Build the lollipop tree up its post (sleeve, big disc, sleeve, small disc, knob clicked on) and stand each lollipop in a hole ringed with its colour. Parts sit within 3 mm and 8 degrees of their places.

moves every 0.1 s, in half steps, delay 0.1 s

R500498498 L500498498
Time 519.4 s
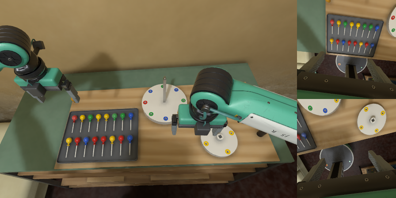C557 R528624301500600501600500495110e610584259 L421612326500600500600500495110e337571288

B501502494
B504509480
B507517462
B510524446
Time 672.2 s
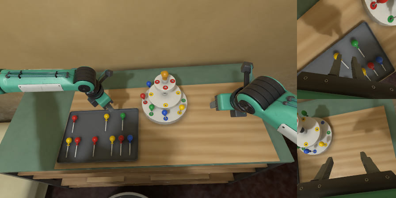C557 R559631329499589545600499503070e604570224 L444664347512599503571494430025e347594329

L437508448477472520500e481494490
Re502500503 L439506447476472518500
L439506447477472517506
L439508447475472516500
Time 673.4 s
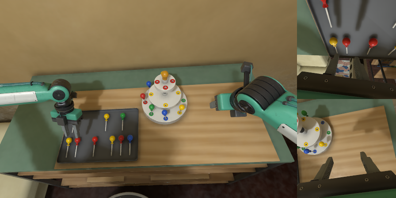C557 R559632329499589545600499503070e604570224 L406669316495587451599498485038e324597313

L456526458477480504500
L470538471485486502500
L484536484491492500500
L493520492
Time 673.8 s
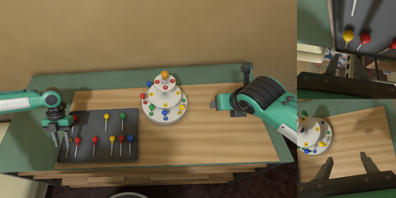C557 R559631329500589545600499502070e604570224 L397674308500578437600500500038e317601306

hold
hold
hold
hold
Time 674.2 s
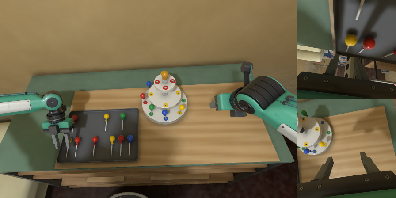C557 R559632329500589545600499502070e604570224 L396677307501577436600500502038e316602306

hold
L502498499
hold
L502500499
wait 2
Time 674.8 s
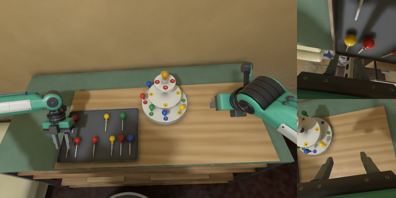C557 R559632329500589545600499502070e604570224 L397677307501577436600500502038e316602306

L499514503500498500486e508496510
L498530505500498500476e511506512
L498536505e511510512
L499534503
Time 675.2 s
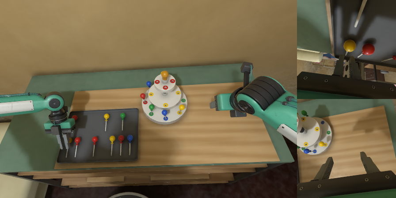C557 R559632329499589545600499502070e604570224 L397681308502577436600500502014e317602307

L500522500
L499510498
hold
L501500497
